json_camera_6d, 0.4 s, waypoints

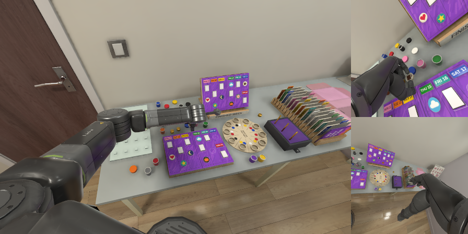R 426 -70 147, 1 69 73, 34 -68 64, 96, tips 15 -12 123, 21 106 124, 4 106 125, -13 107 122, -28 104 102. L 80 50 778, 1 70 71, 21 69 -69, 10, tips 17 -29 106, 18 -65 108, 7 -43 73, -10 -41 65, -21 -40 58. Base. Head 20 46. Camera 644, -1 -69 -72
{"right": {"position": [0.426, -0.070, 0.147], "rotation": [-0.939, -0.244, 0.243, 0.344, -0.684, 0.644], "gripper": 0.096, "thumb": [0.015, -0.012, 0.123], "index": [0.021, 0.106, 0.124], "middle": [0.004, 0.106, 0.125], "ring": [-0.013, 0.107, 0.122], "little": [-0.028, 0.104, 0.102]}, "left": {"position": [0.080, 0.050, 0.778], "rotation": [0.978, -0.153, 0.139, 0.206, 0.694, -0.690], "gripper": 0.010, "thumb": [0.017, -0.029, 0.106], "index": [0.018, -0.065, 0.108], "middle": [0.007, -0.043, 0.073], "ring": [-0.010, -0.041, 0.065], "little": [-0.021, -0.040, 0.058]}, "base": [0.000, 0.000, 0.000], "head": [0.354, 0.795]}

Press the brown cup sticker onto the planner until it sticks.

{"right": {"position": [0.427, -0.070, 0.147], "rotation": [-0.939, -0.244, 0.243, 0.344, -0.684, 0.643], "gripper": 0.096, "thumb": [0.015, -0.012, 0.123], "index": [0.021, 0.106, 0.124], "middle": [0.004, 0.106, 0.125], "ring": [-0.013, 0.107, 0.122], "little": [-0.028, 0.104, 0.102]}, "left": {"position": [0.176, 0.081, 0.750], "rotation": [0.979, -0.154, 0.136, 0.205, 0.694, -0.690], "gripper": 0.010, "thumb": [0.017, -0.028, 0.106], "index": [0.018, -0.065, 0.108], "middle": [0.007, -0.043, 0.073], "ring": [-0.010, -0.041, 0.064], "little": [-0.021, -0.040, 0.058]}, "base": [0.000, 0.000, 0.000], "head": [0.354, 0.795]}
